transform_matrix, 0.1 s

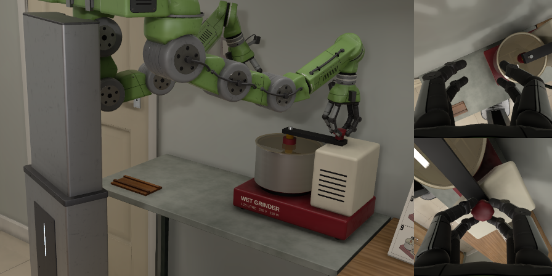R 693 -213 305, 0 0 -100, 95 -33 0, 19, tips 20 -17 145, 18 18 146, -18 14 145, -18 -15 145. L 612 128 400, 42 -5 -91, -13 -99 0, 58, tips 19 37 146, 18 -38 147, -18 -37 147, -18 37 147. Base. Camera -639 -1288 784, 58 76 -30, 80 -60 3
right matrix: 0.325 0.946 0.002 0.693 0.946 -0.325 0.000 -0.213 0.000 0.002 -1.000 0.305; gripper: 0.019; thumb: 0.020 -0.017 0.145; index: 0.018 0.018 0.146; middle: -0.018 0.014 0.145; ring: -0.018 -0.015 0.145
left matrix: 0.900 -0.128 0.417 0.612 -0.117 -0.992 -0.052 0.128 0.420 -0.002 -0.908 0.400; gripper: 0.058; thumb: 0.019 0.037 0.146; index: 0.018 -0.038 0.147; middle: -0.018 -0.037 0.147; ring: -0.018 0.037 0.147
base: 0.000 0.000 0.000

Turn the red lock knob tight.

right matrix: 0.500 0.866 0.003 0.693 0.866 -0.500 0.001 -0.212 0.002 0.002 -1.000 0.305; gripper: 0.004; thumb: 0.018 0.016 0.126; index: 0.019 -0.030 0.113; middle: -0.018 -0.029 0.115; ring: -0.017 0.029 0.115
left thumb: 0.019 0.038 0.146; index: 0.018 -0.037 0.146; middle: -0.018 -0.038 0.147
